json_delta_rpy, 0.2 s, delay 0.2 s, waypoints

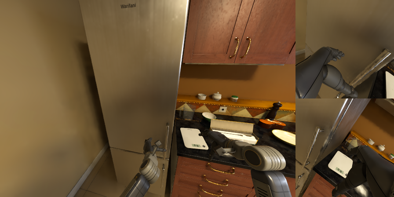R 425 -411 374, 37 5 -93, 91 -21 35, 96, tips 15 -12 123, 21 106 124, 4 106 125, -13 107 122, -28 104 102. L 567 -190 278, 45 -74 -50, -85 -52 0, 96, tips 15 12 123, 21 -106 124, 4 -106 125, -13 -107 121, -28 -104 102. Base. Head -13 23. Camera 123 -23 810, 89 -21 -40, -23 -97 0

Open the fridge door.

{"right": {"position": {"x": 0.1, "y": 0.7, "z": 0.2}, "rotation": {"roll": 0.0, "pitch": 0.7, "yaw": 0.4}}, "left": {"position": {"x": 8.3, "y": -12.2, "z": 0.2}, "rotation": {"roll": 0.0, "pitch": -0.1, "yaw": 0.4}, "grip": 0.75, "thumb": {"thumb_x": 0.1, "thumb_y": -17.8, "thumb_z": 1.6}, "index": {"index_x": 0.0, "index_y": 16.6, "index_z": 1.2}, "middle": {"middle_x": 0.0, "middle_y": 14.8, "middle_z": 0.0}, "ring": {"ring_x": 0.1, "ring_y": 15.9, "ring_z": 0.1}, "little": {"little_x": 0.9, "little_y": 10.2, "little_z": 5.3}}, "base": {"forward": 0.1, "left": -0.6, "turn_left": 0.0}, "head": {"pan": -0.1, "tilt": 0.0}}
